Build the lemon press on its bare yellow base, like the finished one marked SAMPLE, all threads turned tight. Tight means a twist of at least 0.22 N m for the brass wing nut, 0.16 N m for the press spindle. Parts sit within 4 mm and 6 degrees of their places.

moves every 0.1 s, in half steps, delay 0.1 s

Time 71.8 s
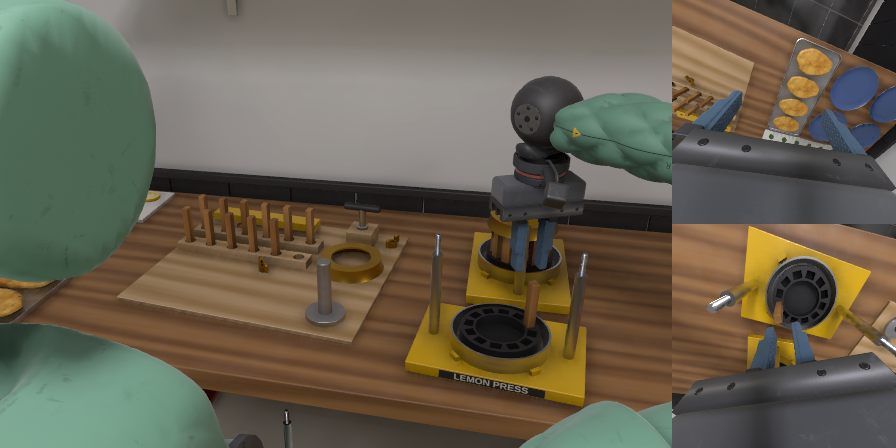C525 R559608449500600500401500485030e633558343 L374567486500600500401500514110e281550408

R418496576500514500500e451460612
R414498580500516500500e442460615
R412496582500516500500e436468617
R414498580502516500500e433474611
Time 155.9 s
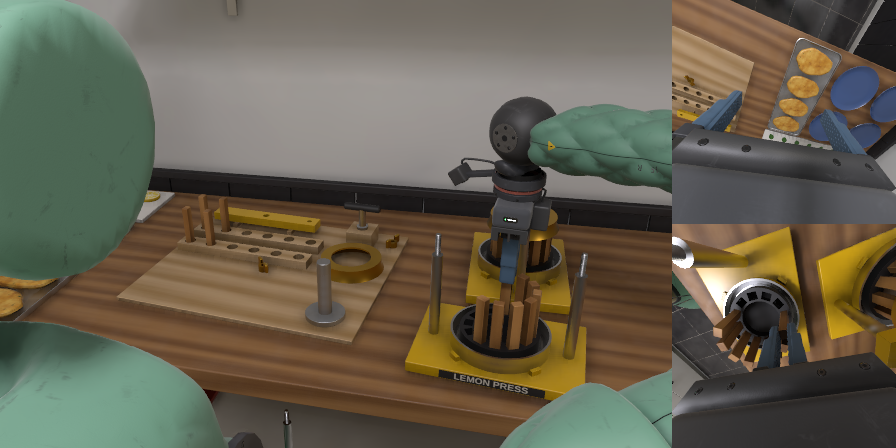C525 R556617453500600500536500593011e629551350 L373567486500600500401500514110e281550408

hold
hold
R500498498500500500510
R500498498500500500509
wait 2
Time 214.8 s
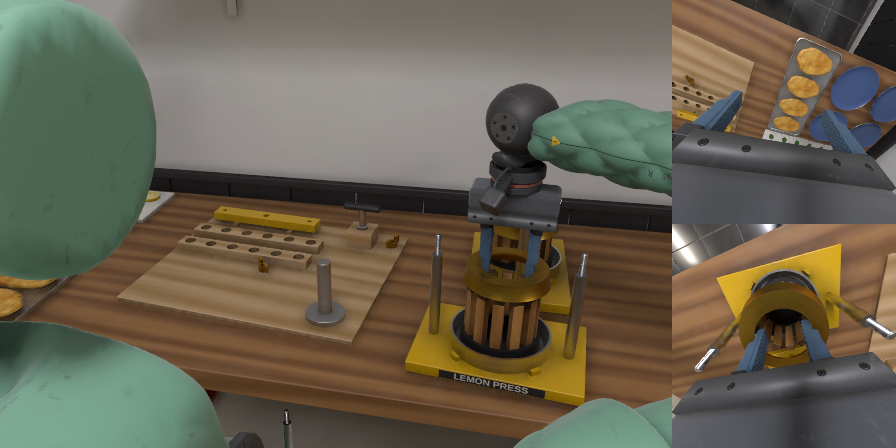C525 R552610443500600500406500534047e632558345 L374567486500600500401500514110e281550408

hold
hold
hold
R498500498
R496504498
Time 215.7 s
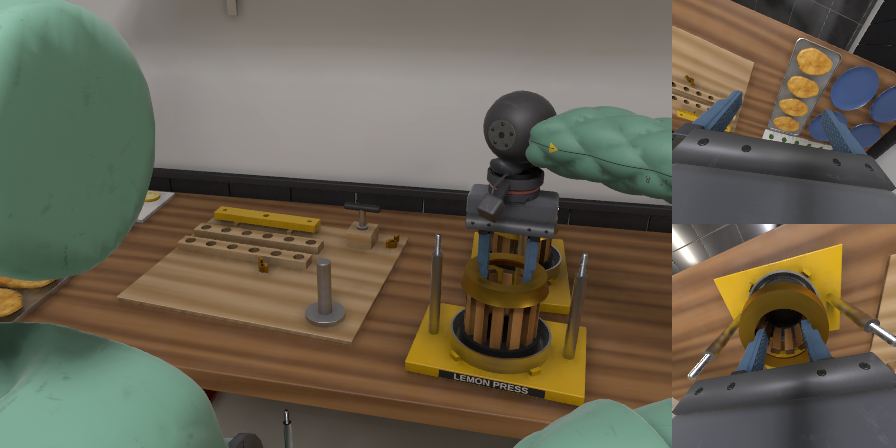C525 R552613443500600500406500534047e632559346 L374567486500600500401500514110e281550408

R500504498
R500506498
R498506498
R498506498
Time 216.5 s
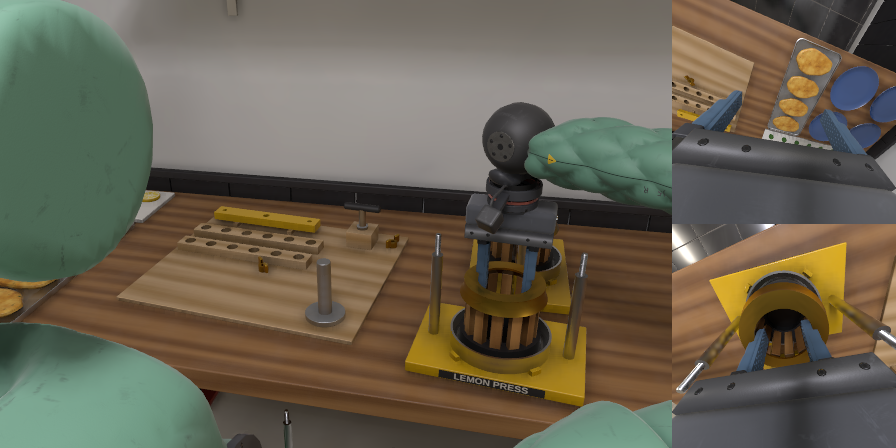C525 R552617443500600500406500534047e632561346 L373567486500600500401500514110e281550408

R500512500
R498510498
R498512496
R500518496
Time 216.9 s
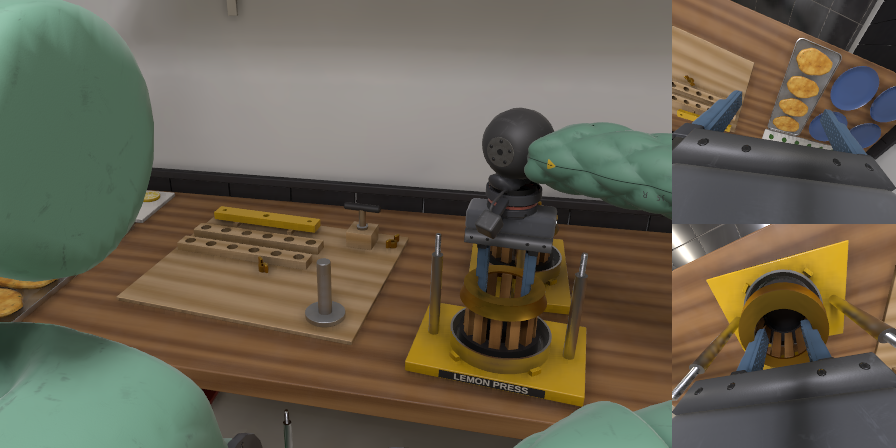C525 R552618444500600500406500534047e633561346 L373567486500600500401500514110e281550408

R500522498
R500522498
hold
hold
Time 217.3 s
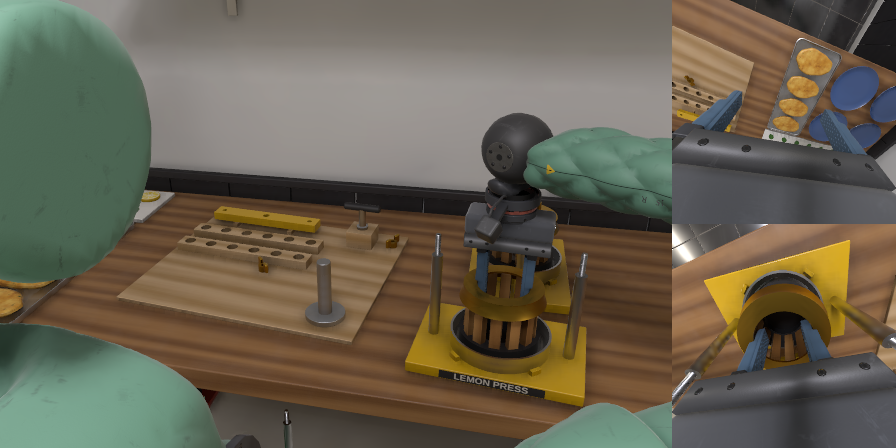C525 R552620444500600501406500534046e633562346 L373567486500600500401500514110e282550408

hold
hold
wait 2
R502504496
R502498496500500500490
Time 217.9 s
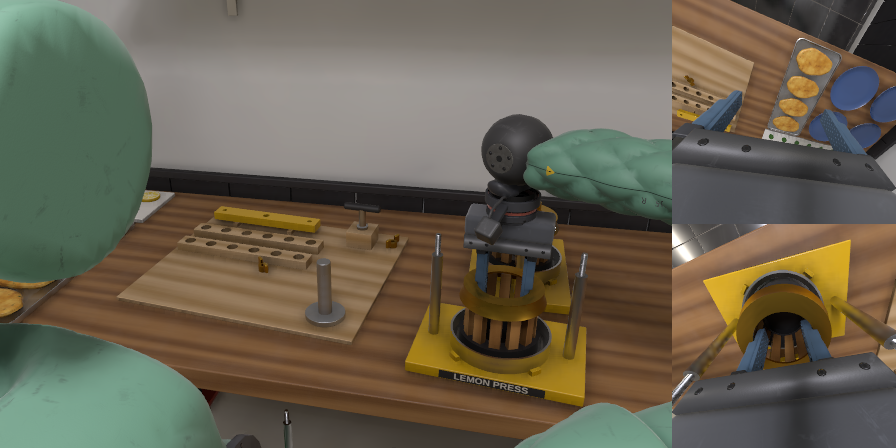C525 R552620444500600500406500534047e633562346 L373567486500600500401500514110e282550408

R502498496500500500490
R500498496500500500490
R498496496
hold
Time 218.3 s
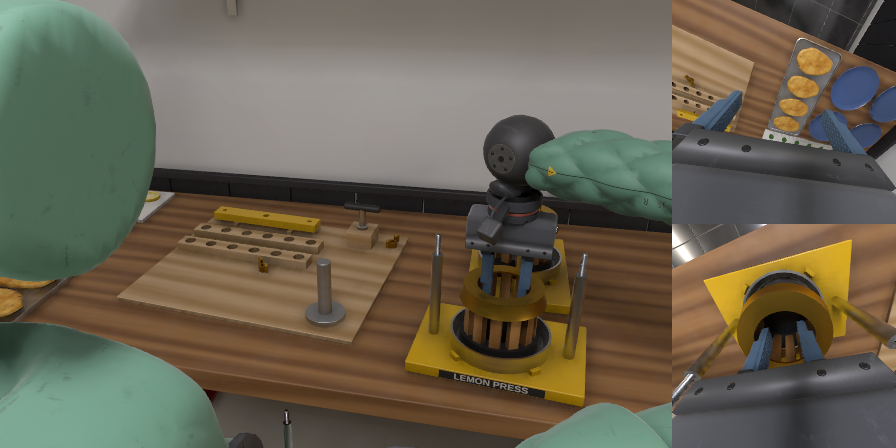C525 R552620443500600500406500534034e633562346 L374567486500600500401500514110e281550408

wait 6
R498498498
hold
R498498498
hold
hold
R498472500e493482512
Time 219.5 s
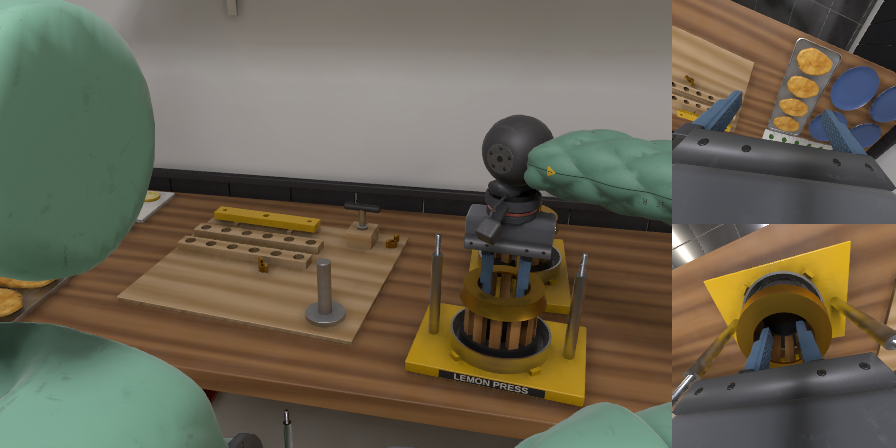C525 R552620443500600500406500534034e633562346 L374567486500600500401500514110e281550408

R496448504500500500510
R485440519
R470448539
R447466562
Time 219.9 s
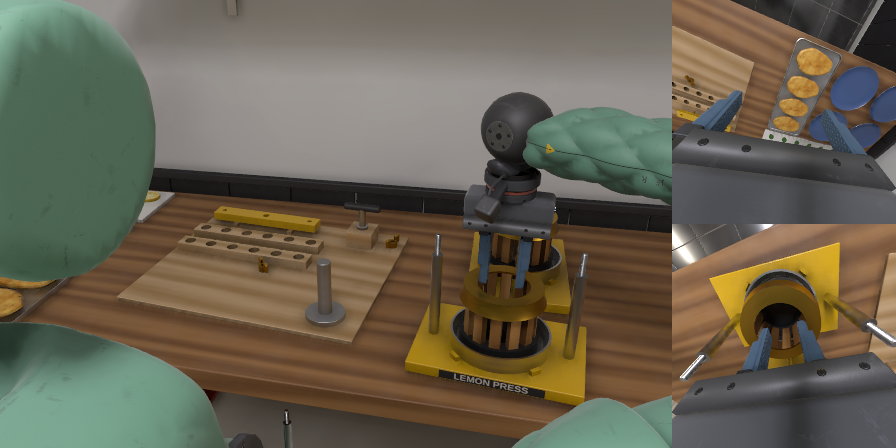C525 R550612445500600500406500534044e631558348 L374567486500600500401500514110e281550408

R424486575e449466610
R405496562e443466609
R392496539e441470601
R385494523e439476595
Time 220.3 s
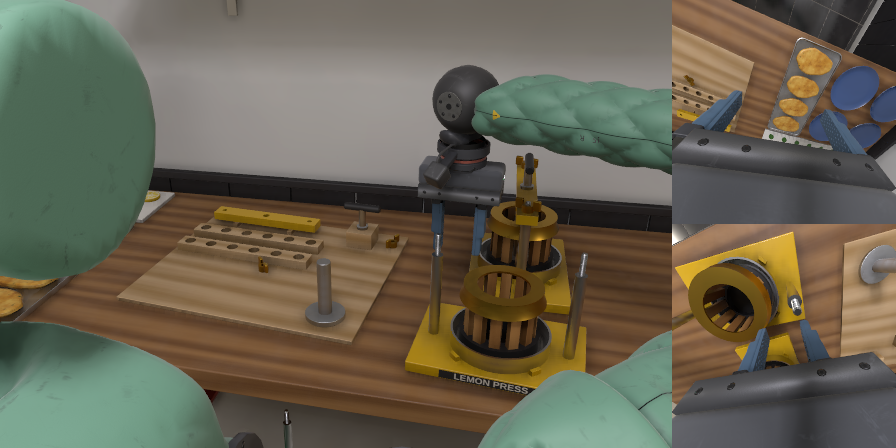C525 R532608461500600500406500534044e619549372 L374567486500600500401500514110e281550408

R383494514e436478593
R383496514e432480591
R387496515e428482587
R397500513e430488579
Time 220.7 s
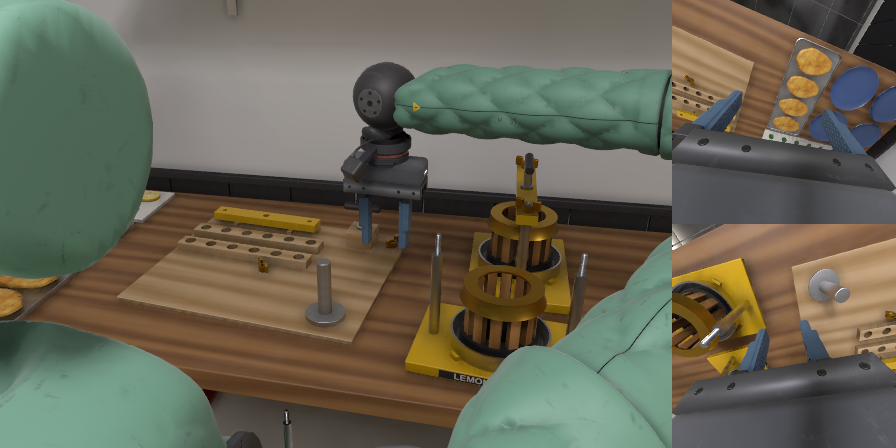C525 R509607464500600500406500534044e608544386 L373567486500600500401500514110e281550408

R415504512e439494567
R446518505
R476530499
R494526498
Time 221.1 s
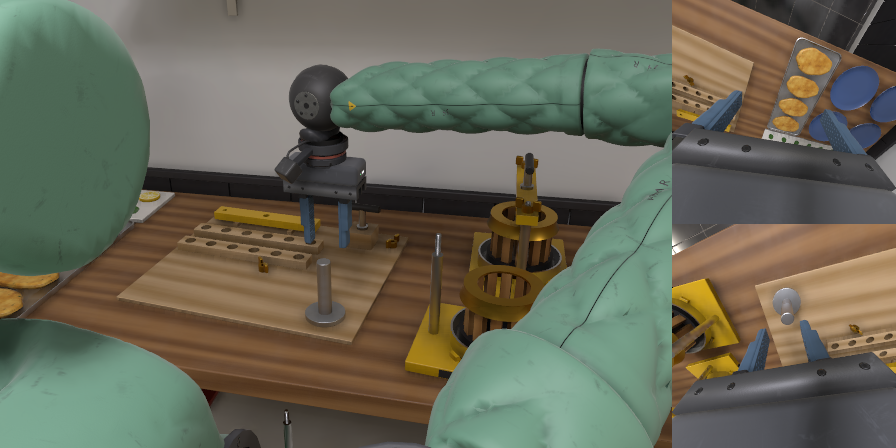C525 R490609467501600500406501534044e596541399 L373567486500600500401500514110e281550408

R500514498
R502506498500498500500
hold
hold
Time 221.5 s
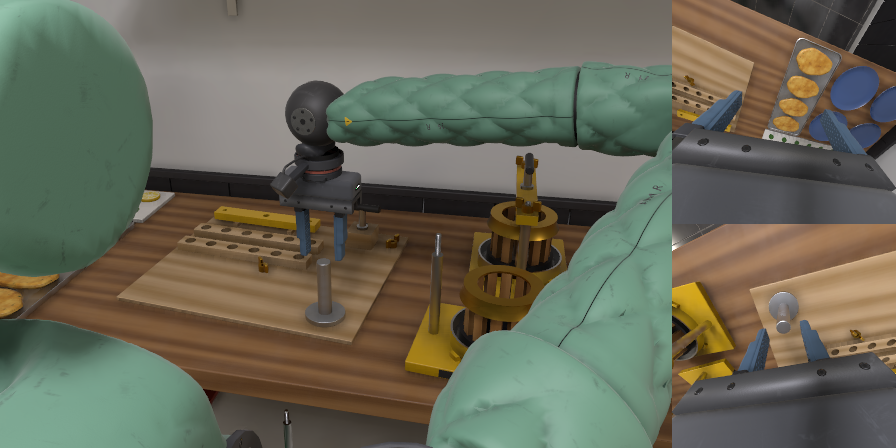C525 R489614467500600500406500533044e596544401 L373567486500600500401500514110e281550408

hold
hold
hold
hold
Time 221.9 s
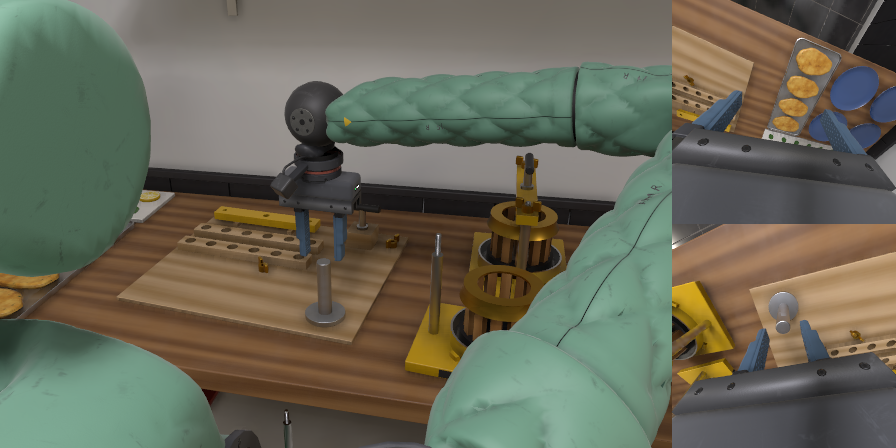C525 R489614467500600500406500533044e596544401 L373567486500600500401500514110e281550408

R502498496
R504498496
hold
hold
hold
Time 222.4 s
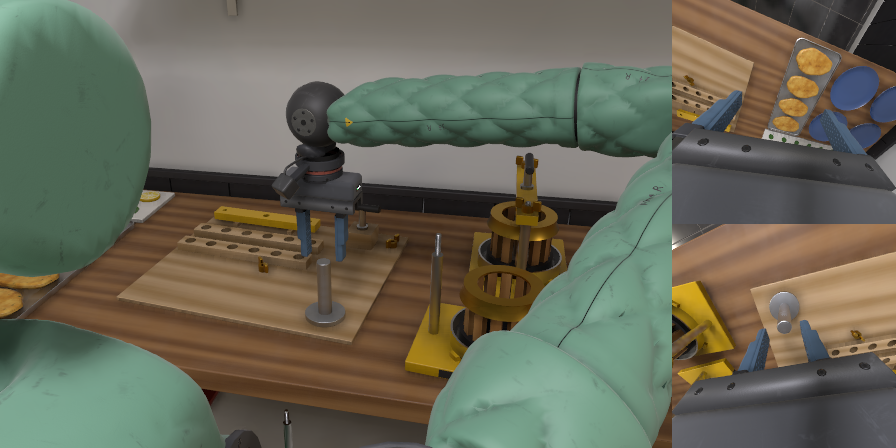C525 R489614467500600500406500533044e596544400 L373567486500600500401500514110e281550408

R502518498
R502540498
R502546496e495524514
R502536498e495518512
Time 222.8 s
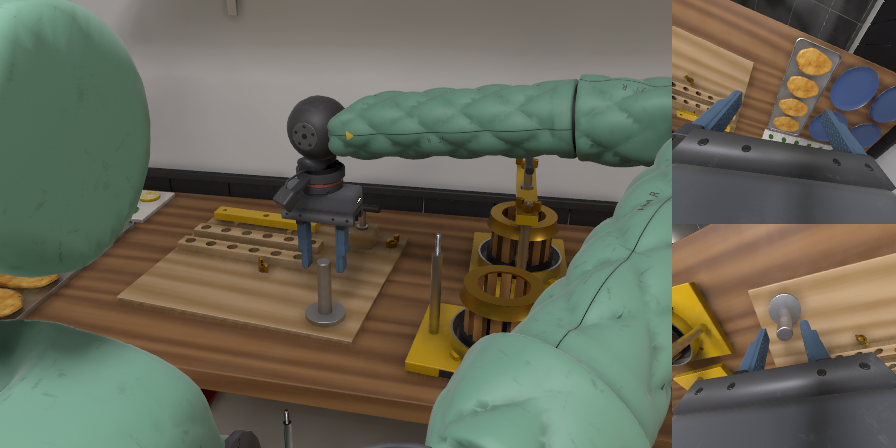C525 R489621467500600500406500533044e596547401 L373567486500600500401500514110e281550408

R500522498e495516512
R500508496e496512510
R502500498e496508508
R502498498e496504506
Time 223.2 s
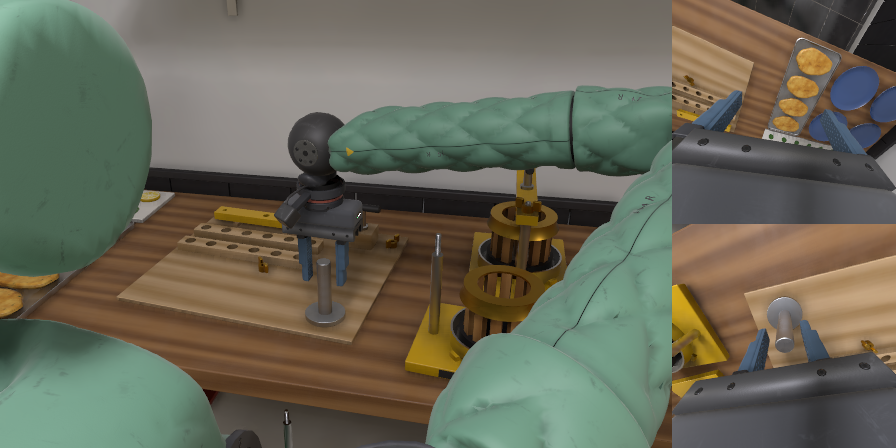C525 R489624467500600500406500533044e596548402 L373567486500600500401500514110e281550408

Re494506508
R502498498500500500460
R502496498500500500460
R502496498500500500463
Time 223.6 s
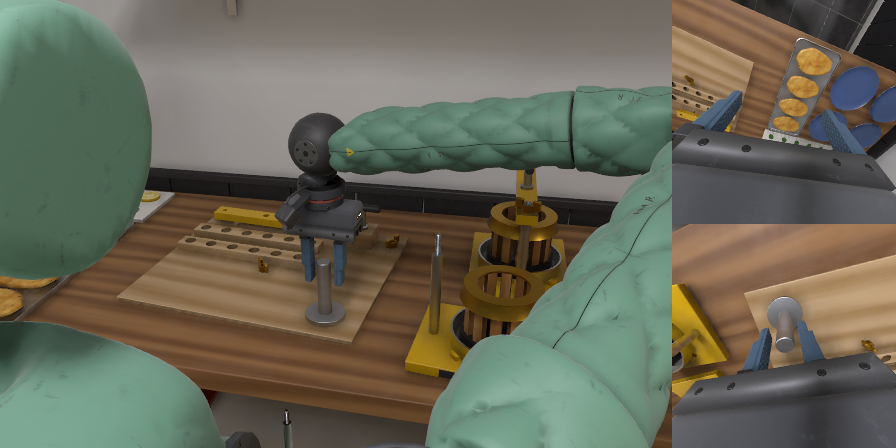C525 R489624467500600500406500533022e596548402 L373567486500600500401500514110e281550408

hold
hold
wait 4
R500470498
R500440498
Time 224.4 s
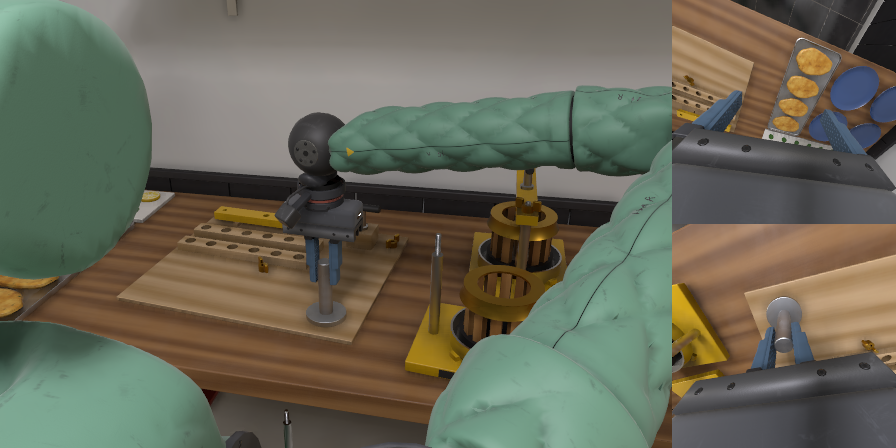C525 R489623467500600500406500533022e596547402 L373567486500600500401500514110e281550408

R502408496e494466492
R502388496e492456490
R502376496e490454490
R508380496e493458488
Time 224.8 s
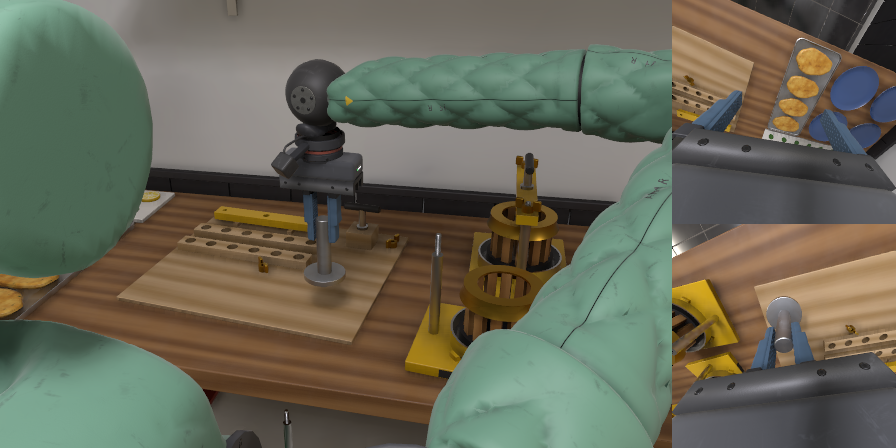C525 R489603467500600500406500533022e596540399 L373567486500600500401500514110e281550408

R529388489e507466474
R553408478e526480459
R584440466e547500444
R606462457500502500500e563516429
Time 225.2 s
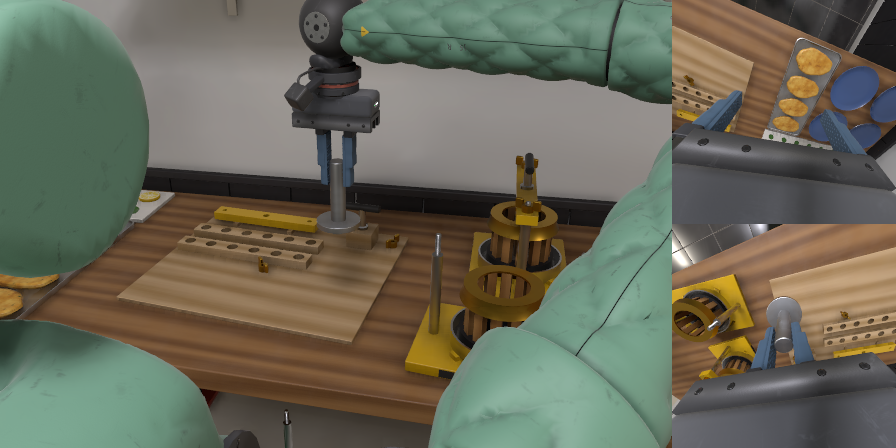C525 R500581463500600500406500533022e602532387 L373567486500600500401500514110e282550408

R616476453e568526423
R612484455e562530425
R612486455500500500500e558534423
R614486453e556536419
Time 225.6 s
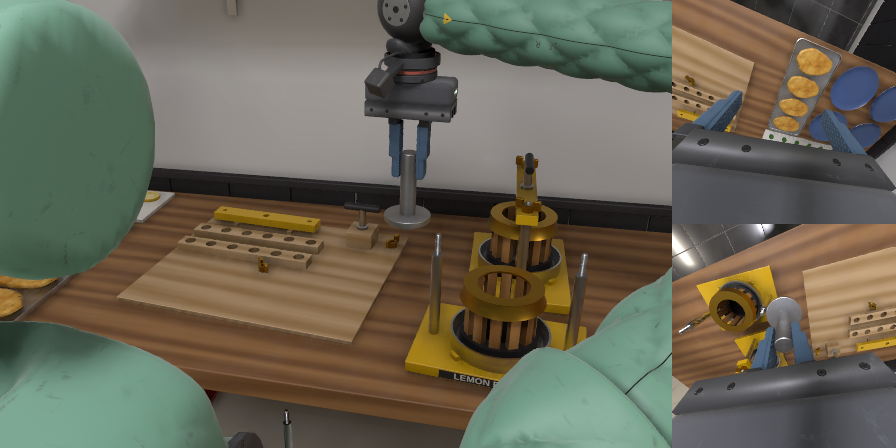C525 R522577454500600500406500533022e614536373 L373567486500600500401500514110e281550408

R610490455e550538422
R604500459e541540430
R586530466e535546444
R559558477e526544461
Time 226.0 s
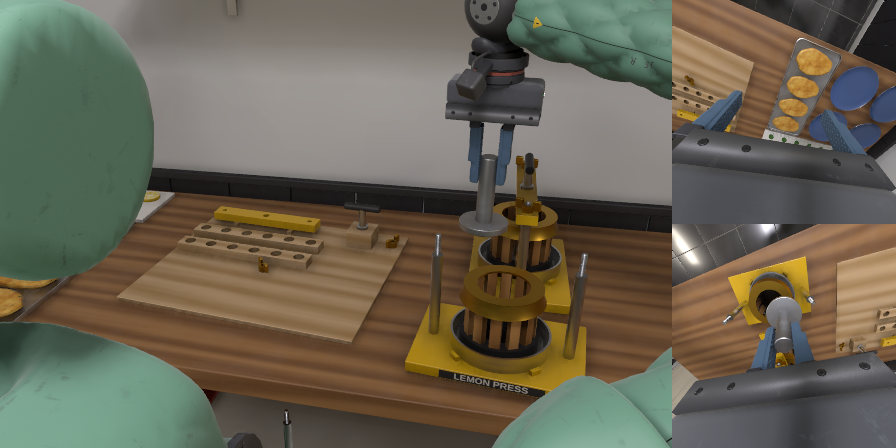C525 R546577445499600500406499533022e626545353 L373567486500600500401500514110e281550408

R531568487e515536483
R508562494e506526500
R498540498
R496518498500502500500
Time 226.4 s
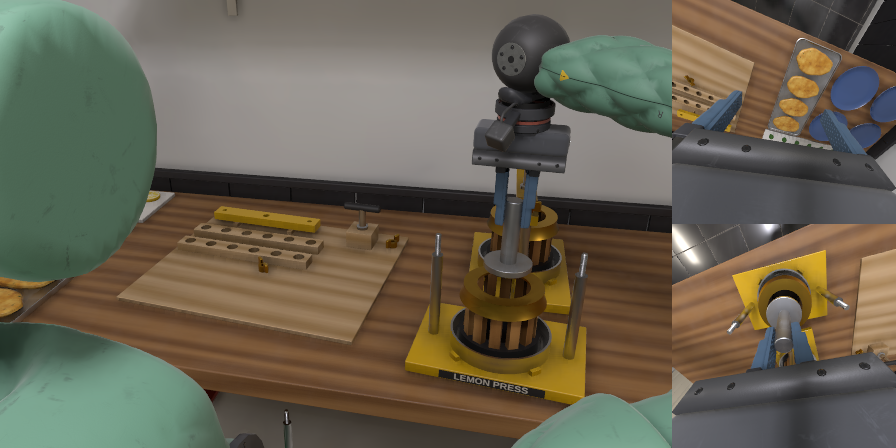C525 R552592443500600500406500533022e631553346 L374567486500600500401500514110e281550408

R498504498
R498500498
hold
hold
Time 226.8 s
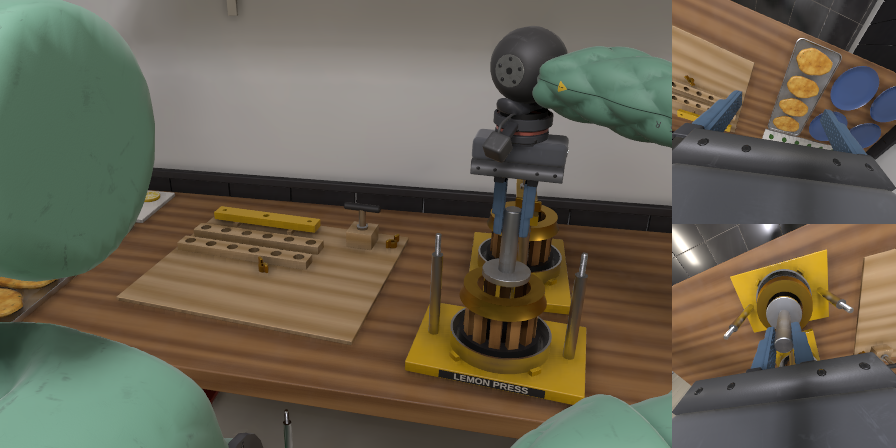C525 R552594443500600500406500534022e631554346 L374567486500600500401500514110e281550408

hold
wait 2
R496494498
hold
hold
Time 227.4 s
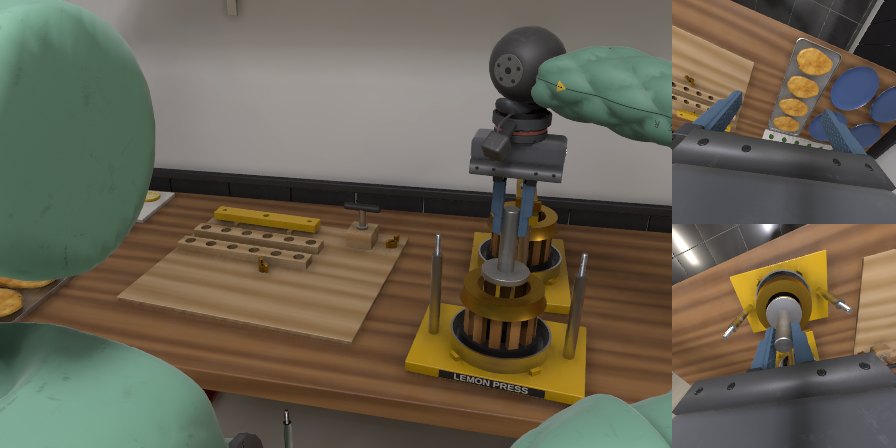C525 R552593443500600500406500534022e631554346 L374567486500600500401500514110e281550408

hold
R500516498
R500536498
R500548496
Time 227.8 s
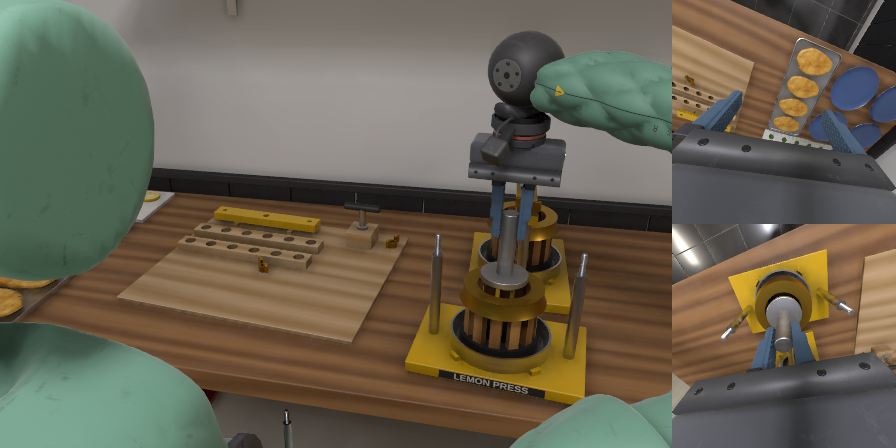C525 R551598443500600500406500534022e631555346 L373567486500600500401500514110e281550408

R500552496e500514510
R500552498e500512510
R500552498e500512510
R500542498e497514514
